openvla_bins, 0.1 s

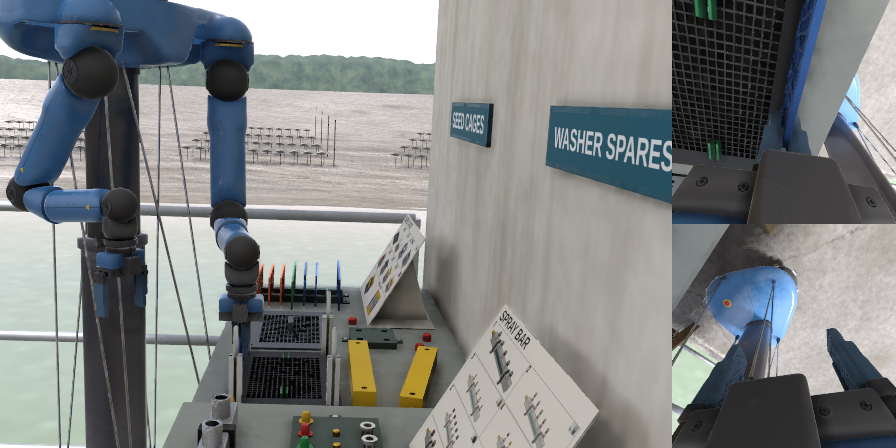R -470 179 1575, -4 98 17, -55 13 -83, 94. L -213 281 1608, -3 99 17, -100 -2 -6, 9. Base. Camera 1459, 4 -98 -17

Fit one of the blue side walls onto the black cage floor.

128 128 128 128 128 128 255 128 128 128 128 128 128 59 128 128 128
